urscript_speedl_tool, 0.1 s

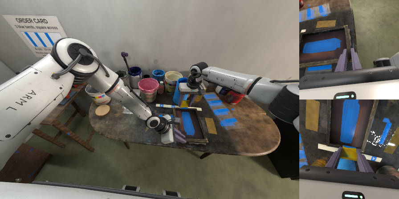R 229 504 423, 0 100 3, -100 0 3, 51. L 180 544 212, 67 74 -4, -5 -1 -100, 14. Base. Head 6 47. Camera 588, 0 73 68, 100 0 0

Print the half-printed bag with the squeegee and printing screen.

speedl(in_tool([0.002, 0.232, -0.005, -0.02, -0.30, 0.10]), a=5) # right
rq_move(172) # right
speedl(in_tool([-0.124, -0.008, -0.134, 0.00, 0.00, 0.00]), a=5) # left
rq_move(255) # left
set_base([0.000, 0.000, 0.00])
set_head([0.00, 0.00])
